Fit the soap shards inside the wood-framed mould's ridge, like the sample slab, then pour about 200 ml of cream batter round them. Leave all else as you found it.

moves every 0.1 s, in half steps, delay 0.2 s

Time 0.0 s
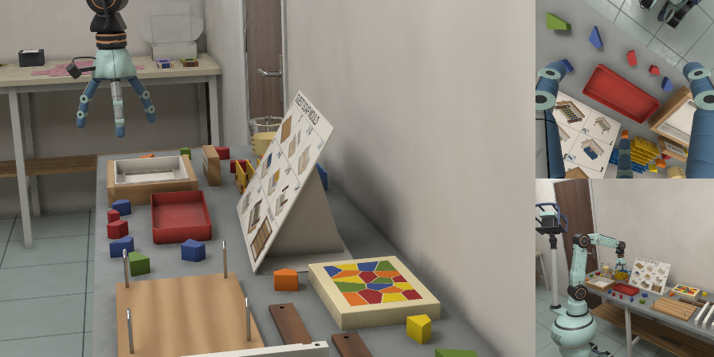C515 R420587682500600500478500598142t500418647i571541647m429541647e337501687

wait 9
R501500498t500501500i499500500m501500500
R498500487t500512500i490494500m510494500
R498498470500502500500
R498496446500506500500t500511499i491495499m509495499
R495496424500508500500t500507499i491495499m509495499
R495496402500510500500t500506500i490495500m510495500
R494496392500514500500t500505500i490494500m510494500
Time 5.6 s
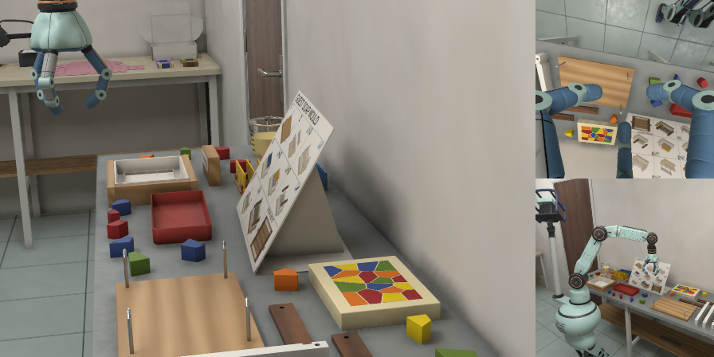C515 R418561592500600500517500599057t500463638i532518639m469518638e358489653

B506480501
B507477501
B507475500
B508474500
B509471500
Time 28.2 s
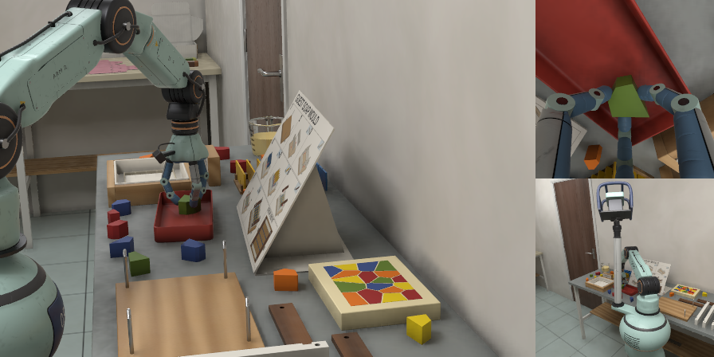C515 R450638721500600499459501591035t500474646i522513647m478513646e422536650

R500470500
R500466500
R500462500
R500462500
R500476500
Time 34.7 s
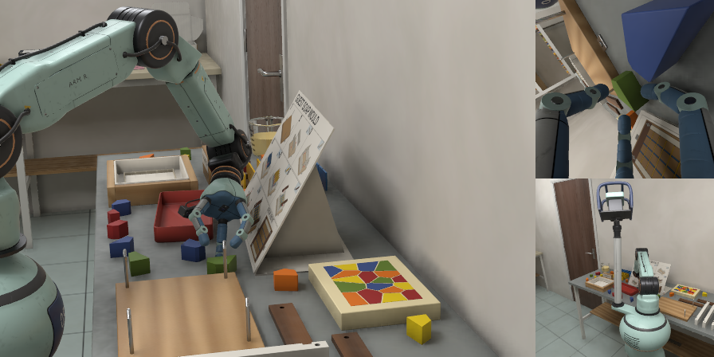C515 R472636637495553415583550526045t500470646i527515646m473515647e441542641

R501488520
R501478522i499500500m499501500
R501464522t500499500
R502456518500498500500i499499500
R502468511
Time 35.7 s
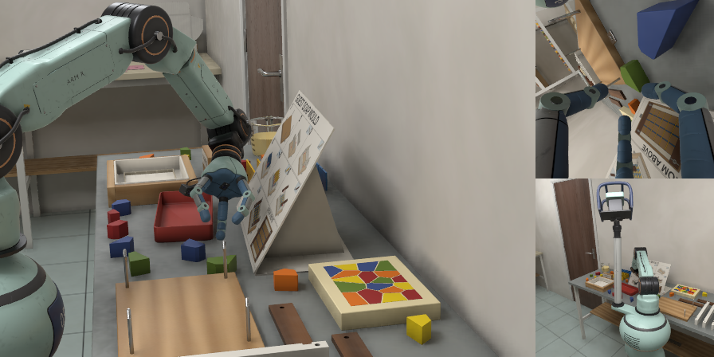C515 R473627644496553415582550527047t500469646i528516647m472516647e439540641

R500488483519478530500
R499486478526468541500
R500486477532460548500
R501486475534452553500
R501486475535446551500
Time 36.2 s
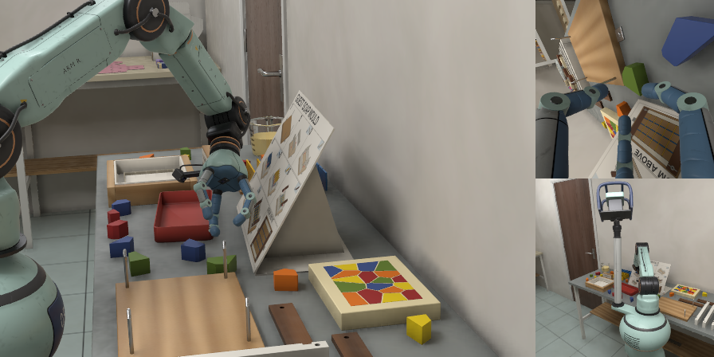C515 R473625639496567426555564555047t500469646i528516647m472516647e438525634

R500486477536442547500
R500488477537438545500
R500490477536436541500
R500492477534434536500
R501494475535430532500
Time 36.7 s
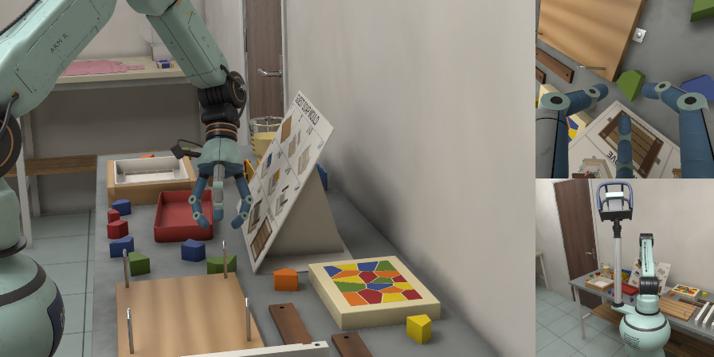C515 R473623633498587450487549586047t500469646i528516647m472516647e435506619

R501498475535430527500
R501502475534430523500
R501508479532432518500
R500512481529432513500
R499518485529434508500
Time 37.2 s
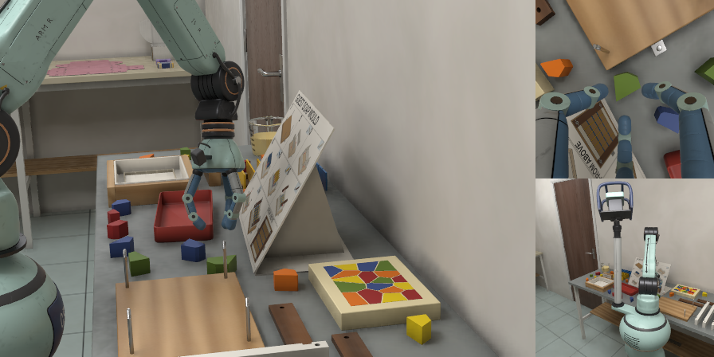C515 R473623627499598479426513566047t500469646i528516647m472516647e432496604

R500522487526442505500
R501520492518456502500
R501514498511472500500
R500508500506486500500
hold
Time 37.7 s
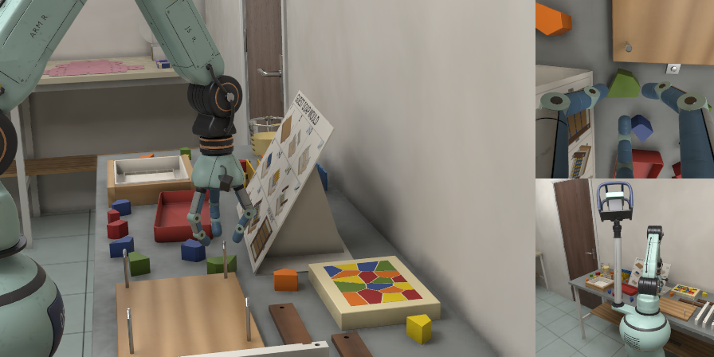C515 R473628625500600499403500526047t500469646i528516647m472516647e433494599

hold
hold
R497516503501494498500
R494532504501490498500
R497534503
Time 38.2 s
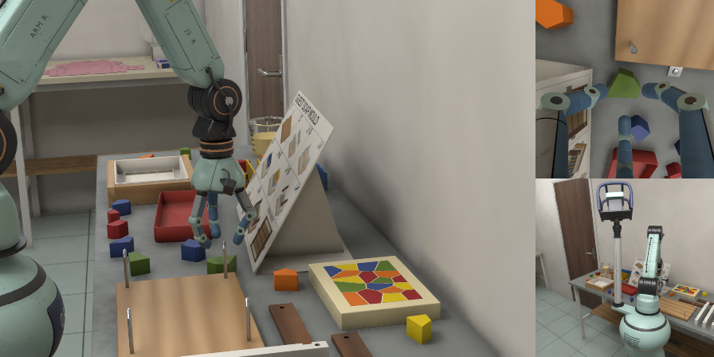C515 R473630625500600500403500522047t500469646i528516647m472516647e434495599

R499528502
R500524500
R498520499
R498518499
R500514500
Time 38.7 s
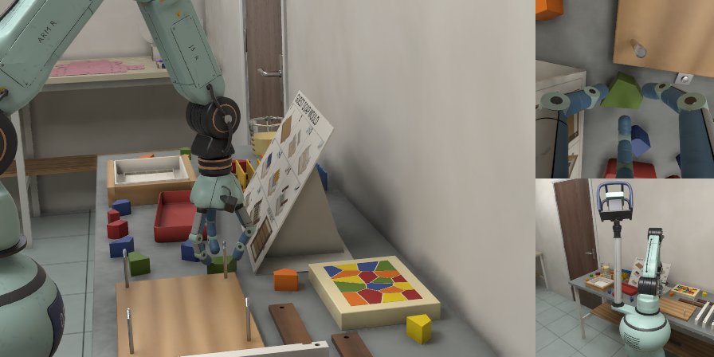C515 R472638626500600500402500520047t500469646i528516647m472516647e439499602

R501512498
R501508498
hold
hold
Rt500505500i496498500m504498500
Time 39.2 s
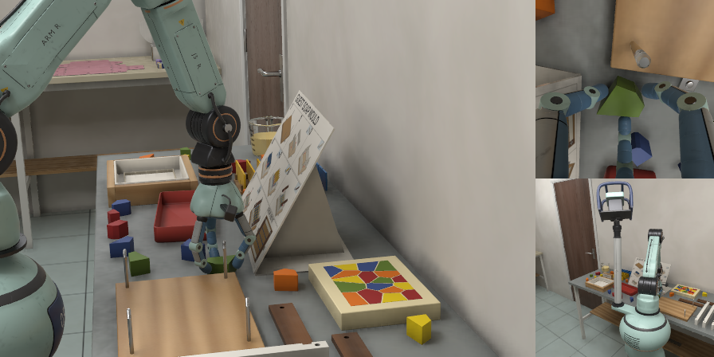C515 R472640626500600500402500520047t500469646i528516647m472516647e440501603

hold
Ri496498500m504498500
Rt500505500i496498500m504497500
Rt500505500i496497500m504497500
Rt500499500i500499500m504497500
Rt500502498i496497498m504498498
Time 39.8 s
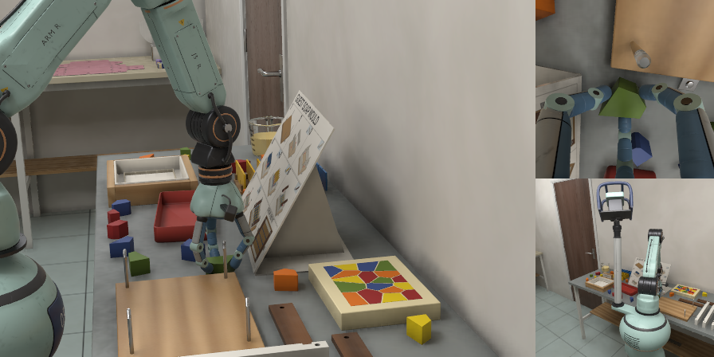C515 R472640626500600500402500520037t500474647i524514647m477513647e440501603

Rt500506497i492495496m508496496
Rt500508497i490495496
Rt500506499i493497498m506497498
hold
R500496500i493496498
